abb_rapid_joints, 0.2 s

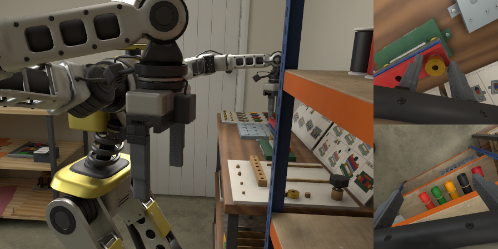R joints 28 103 -7 121 -69 102 -151, 291 -391 221, 0 0 -100, 0 100 0, 110. L joints 126 85 -120 89 -87 95 157, 381 517 137, 1 0 -100, 45 89 0, 40. Torso joints 345. Base. Camera 464 -788 399, -31 92 -24, 94 33 2
T_ROB_R: MoveAbsJ [27.9,103.0,-7.3,121.2,-68.8,101.5,-150.6], vmax, fine, tool0;
T_ROB_R: g_MoveTo 110.0;
T_ROB_L: MoveAbsJ [125.8,84.5,-120.1,89.2,-87.0,95.3,156.9], vmax, fine, tool0;
T_ROB_L: g_MoveTo 40.1;
Set_torso [344.5];
Set_base [0.0,0.0,0.0];

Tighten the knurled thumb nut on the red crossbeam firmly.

T_ROB_L: MoveAbsJ [125.4,84.5,-119.5,89.2,-87.0,95.5,162.9], vmax, fine, tool0;
T_ROB_L: g_MoveTo 0.1;
Set_base [-0.1,0.0,0.0];
